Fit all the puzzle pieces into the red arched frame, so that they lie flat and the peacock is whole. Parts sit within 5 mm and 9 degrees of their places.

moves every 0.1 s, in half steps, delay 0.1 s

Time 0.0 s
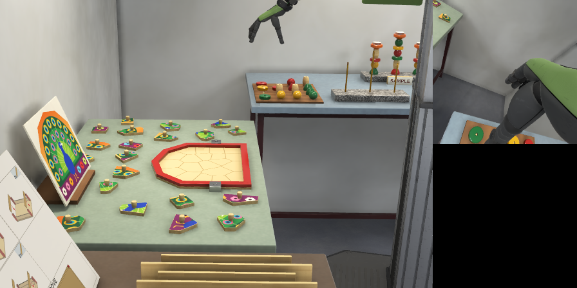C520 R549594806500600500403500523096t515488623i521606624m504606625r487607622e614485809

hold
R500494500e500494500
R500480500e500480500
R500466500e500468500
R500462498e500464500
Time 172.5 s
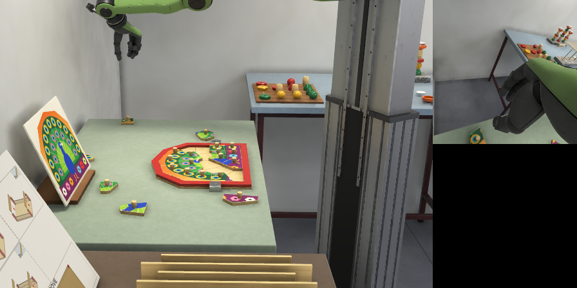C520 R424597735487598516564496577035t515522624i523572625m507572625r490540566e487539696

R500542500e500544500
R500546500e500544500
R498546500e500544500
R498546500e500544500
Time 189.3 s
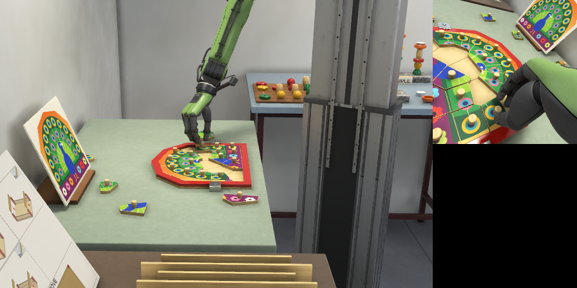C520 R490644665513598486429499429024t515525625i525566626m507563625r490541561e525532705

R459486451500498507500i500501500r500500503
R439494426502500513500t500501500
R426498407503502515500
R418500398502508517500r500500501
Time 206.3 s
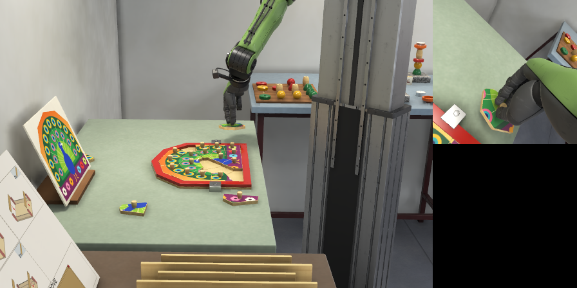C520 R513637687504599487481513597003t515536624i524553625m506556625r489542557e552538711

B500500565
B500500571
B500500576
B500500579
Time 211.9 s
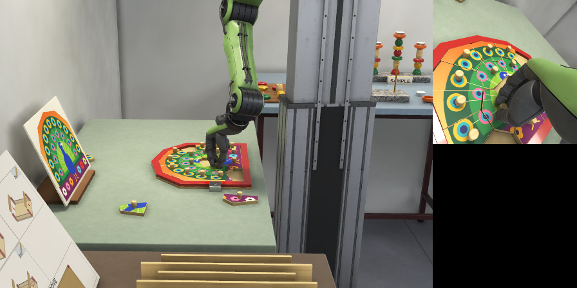C520 R503647622498600498445500583010t515533624i524556625m506560625r489542557e516548653

R492468490500492500500t500490500r500499505
R476476473497482499500i499507500r501499505
R459488452496470495500r501499504
R437496426495454493500
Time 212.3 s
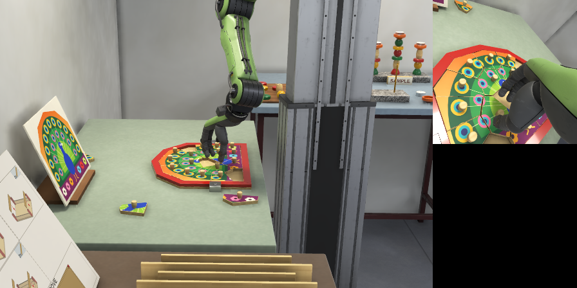C520 R500641619497600497439501579034t514522624i524571625m506571625r490541563e512545655

R421498409495444493500
R413498399498438494500m501500500
R412498396499438498500
R411498394500440500500
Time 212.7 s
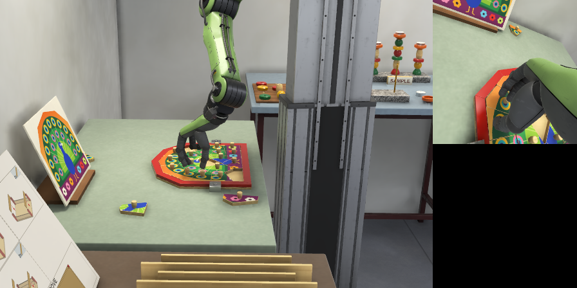C520 R485641601504600495413506550035t514522624i524572625m506571625r490540566e501543646

R410498392501444502500
R411496394500448506500
R416496401500454506500
R428496415500462506500
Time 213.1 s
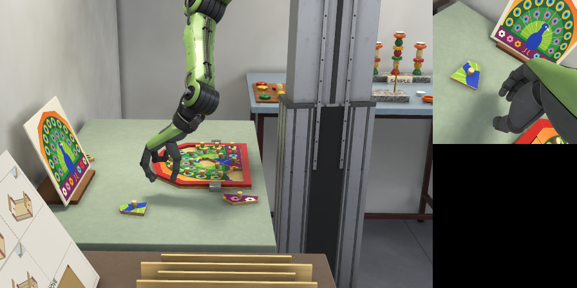C520 R467641578504600498401504510035t514521624i524572625m507571625r490540566e493543633

R442496433500474506500
R464494459500484504500
R481494480
R491496495501498502500
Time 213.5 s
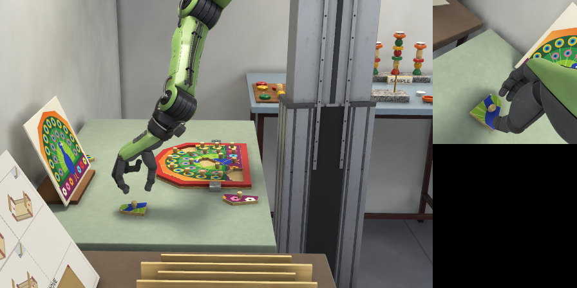C520 R454641564501600499401501488035t514521624i524572625m507571625r490540566e491544623

R497498499
hold
hold
R500512500499500498500t501505500i500495500m500496500
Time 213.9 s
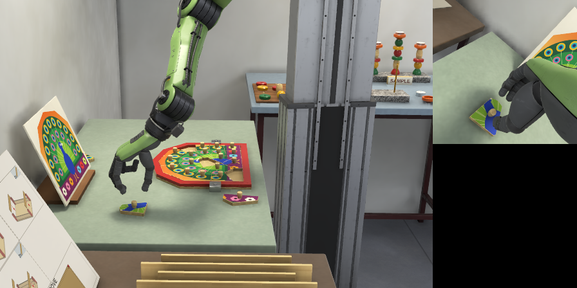C520 R453641563500600500401500487035t514521624i524572625m507571625r490540566e490544622

R500526500500500496500
R500532500t500505500m500496500
R500528500501500497500t500504500i500495500m500496500
R500522500501500497500t500504500m500496500
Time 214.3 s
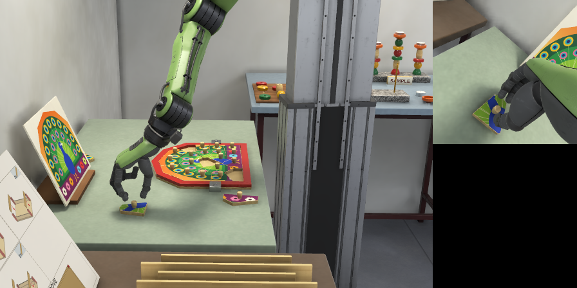C520 R453646563502600500401502487026t515527624i524567625m507567625r490540566e493547620

R500516500t500504500i500495500m500496500
R499510498t500504500i500495500m500495500
R500506500500500500500t500504500i500495500m500495500
Rt500504500i500495500m500495500
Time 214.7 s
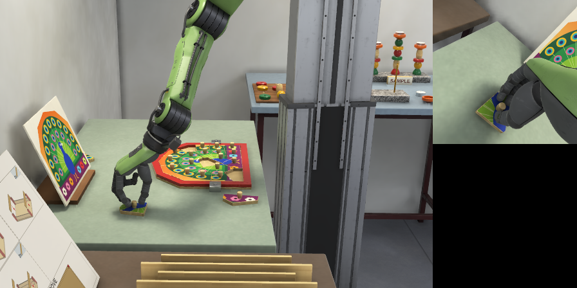C520 R453649563504600501401504487015t515531624i524561625m507562625r490540566e495549617

Rt500504500i500495500m500495500
Rt500504500i500495500m500495500
Rt500505500i500494500m500495500
Rt500500499i499500500m500497500
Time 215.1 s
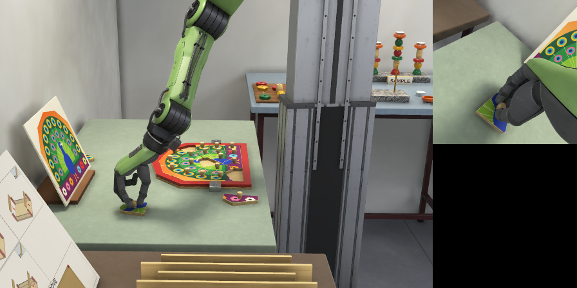C520 R453649563504600500401504487006t515535625i524556626m507556625r490540566e495549617

R500498500t500505498i499497499m499499499
R500488500t501509497i498496498m499498498r500500497
R500476500499500503500t501508498i499496498
R500462500498500505500r500500497
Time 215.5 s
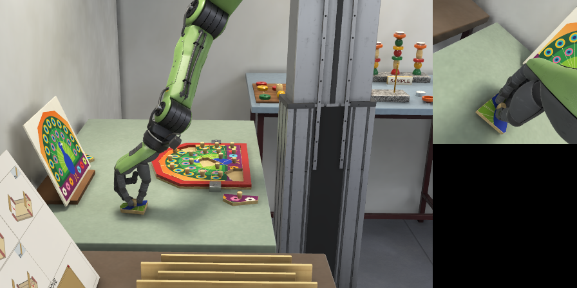C520 R453648563503600500401503487005t515536624i524555626m506555625r490540564e495549617

R503454503498500505500r500500497
R509456511498502505500
R515464522499504503500t501507498i499495499m500497499r500500497
R529480544500510500500r500501498
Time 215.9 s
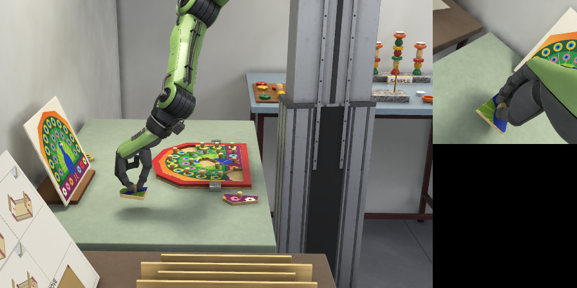C520 R454638564500600499401499488005t515536624i524556625m506555625r490540561e490543623

R541492568498520496500
R554500590498528494500i499495498r499501498
R562502602500534494500
R567502611500540496500
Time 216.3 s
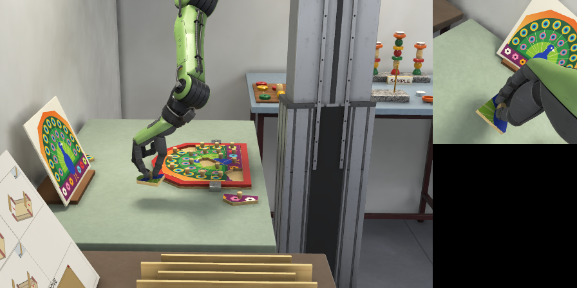C520 R463636580502600498400502504004t515536624i524555626m506555625r490541558e488538634

R570502612500544496500
R570502612499548498500
R571504609499550498500
R571504609501552502500
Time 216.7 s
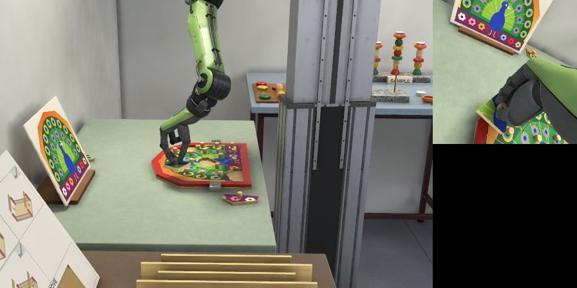C520 R478636604503600496407504537004t515536624i524555626m506555625r489541557e493536647

R571502609502554504500
R565502601502552506500
R558504589505546507500
R544510564504534505500
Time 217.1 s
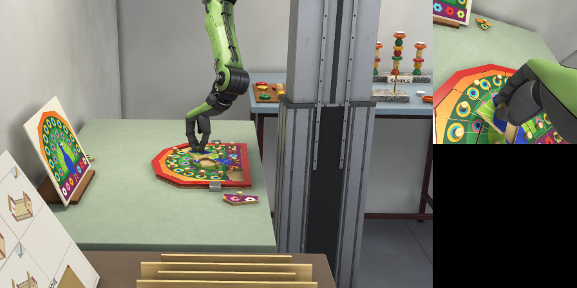C520 R491636626498600496428501570004t515536624i524555626m506555625r489541557e503535659

R529516544503524503500
R515524522503512501500
R508530508502506499500
R503526501
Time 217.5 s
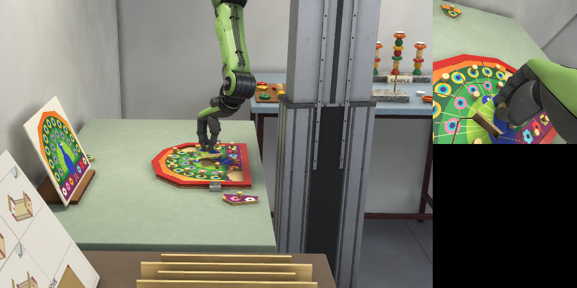C520 R496640634496600499440498580004t515536624i524555626m506555625r489541557e510537662

R502518499501500497500
R502510499
hold
hold
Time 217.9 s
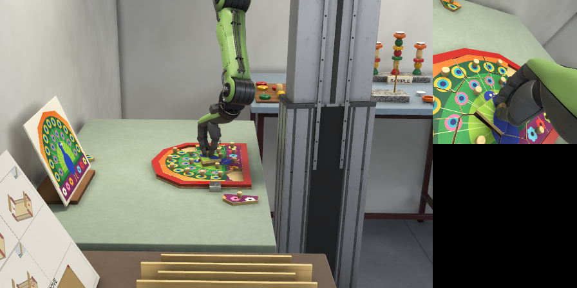C520 R497644634497600499440499580004t515536624i524555626m506555625r489541557e512540660

Rt500507498r500501500
hold
R497504499501494497500
R497508499502490495500
R497508499502492495500
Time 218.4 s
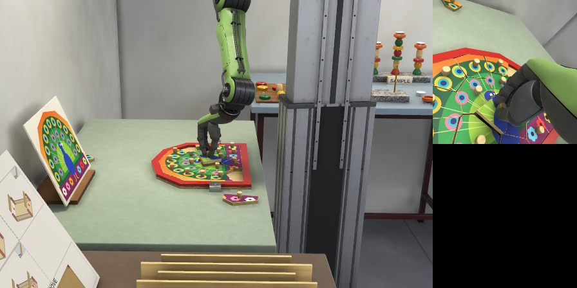C520 R497644634498600500439499579004t515536624i524555626m506555625r489542557e512540660

R500508500
R500508500
R500510500
R501510502
